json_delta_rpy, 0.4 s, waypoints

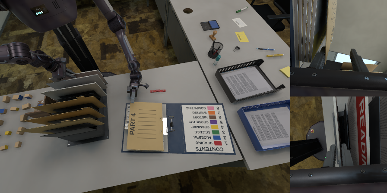R 304 -82 945, -3 34 -94, 92 -36 -16, 13. L 609 146 820, 81 -58 1, 9 14 99, 52. Base. Camera 982 62 1616, -41 20 -89, 52 85 -5

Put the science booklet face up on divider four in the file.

{"right": {"position": {"x": 0.3, "y": -0.1, "z": 0.4}, "grip": 0.00}, "left": {"position": {"x": 0.1, "y": -0.1, "z": 0.0}, "rotation": {"roll": 0.0, "pitch": -0.1, "yaw": 0.0}}, "base": {"forward": 0.0, "left": 0.1, "turn_left": 0.0}}
